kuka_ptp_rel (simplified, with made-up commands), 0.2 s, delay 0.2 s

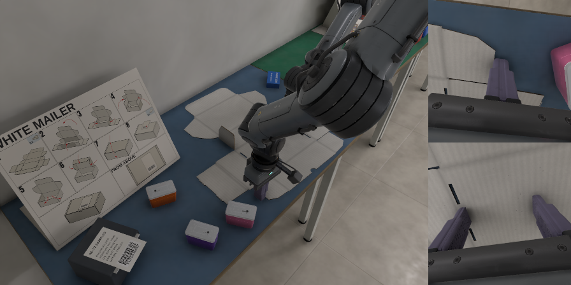R joints -13 9 -55 87 16 -71 86, 178 -9 815, 0 0 -100, 71 71 0, 94. L joints 43 42 -106 88 -38 -32 81, 281 240 812, 0 0 -100, 71 71 0, 0. Torso joints 658. Base. Camera 372 843 1563, 4 -73 -68, -100 -6 0

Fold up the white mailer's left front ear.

R: GRIP(94.0)
L: PTP_REL {A1 0.24, A2 0.45, A3 0.25, A4 1.17, A5 -0.72, A6 -0.50, A7 0.56}
